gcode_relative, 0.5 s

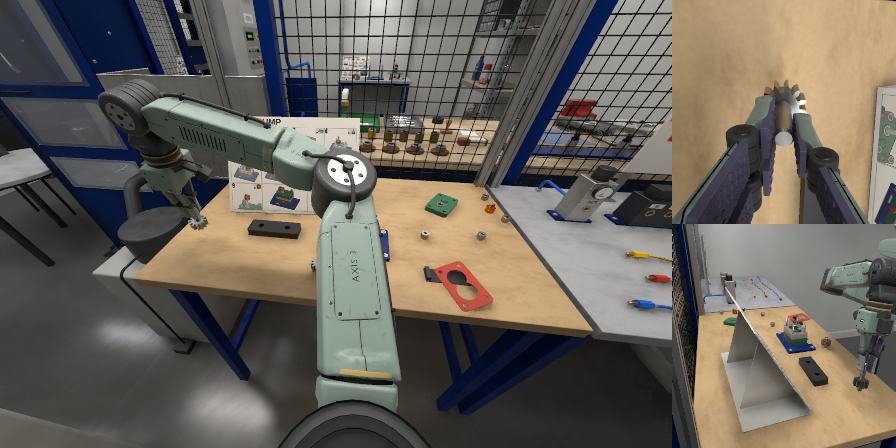R 624 453 973, 18 17 -97, 98 7 19, 12. Base. Camera 240 16 1296, 76 14 -63, 18 -98 0

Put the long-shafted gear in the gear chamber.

G91 G1 X25.2 Y-112.0 Z17.4 A4.4 B-9.7 C1.5 S0.4
